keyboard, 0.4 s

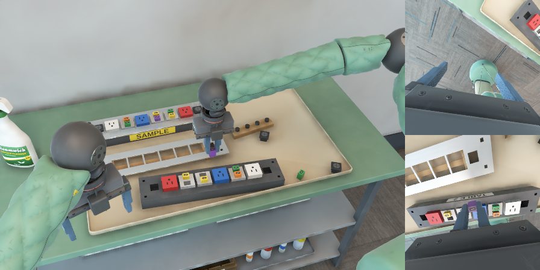R 38 882 840, 0 100 0, 96 0 26, 19. L -199 691 458, 0 100 0, 83 0 55, 110. Camera 1004, 1 70 71, 100 -1 0

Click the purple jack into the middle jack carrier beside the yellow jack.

R> a24 f22 s42 e3 x11
